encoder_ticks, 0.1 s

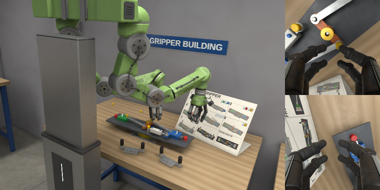R joints 30 -17 68 61 122 146 -68, 428 -400 1009, 0 1 -100, -94 34 0, 23, tips 19 -19 147, 18 19 147, -18 19 147, -18 -19 146. L joints -47 8 36 63 128 136 42, 399 -148 961, 0 1 -100, 69 72 0, 24, tips 18 20 148, 18 -20 147, -18 -19 146, -18 19 146. Torso joints 835. Base. Camera -730 -773 1534, 80 51 -32, 55 -83 4
2392,1856,2820,2737,3436,3705,1271,23,19,-19,147,18,19,147,-18,19,147,-18,-19,146,1509,2143,2456,2760,3509,3600,2527,24,18,20,148,18,-20,147,-18,-19,146,-18,19,146,835,0,0,2048

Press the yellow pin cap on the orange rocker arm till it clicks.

2392,1851,2824,2740,3435,3707,1270,23,19,-19,147,18,19,147,-18,19,147,-18,-19,146,1518,2134,2464,2767,3507,3606,2514,27,18,23,148,18,-20,146,-18,-18,146,-18,18,146,835,0,0,2048
